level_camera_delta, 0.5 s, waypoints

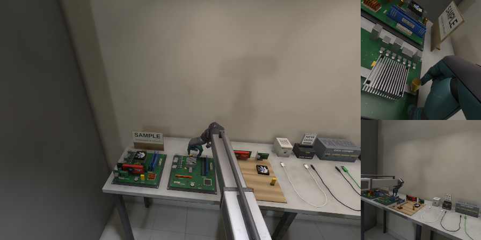R 86 741 809, 0 100 -2, -92 1 38, 21, tips 15 23 122, 17 80 123, 7 36 87, -9 31 78, -18 32 70. Base. Camera 782, 0 52 85, 100 0 0

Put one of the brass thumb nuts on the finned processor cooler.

R481497495500500500497t500500500i498493500m500500500r500500500l500500500 B500500500
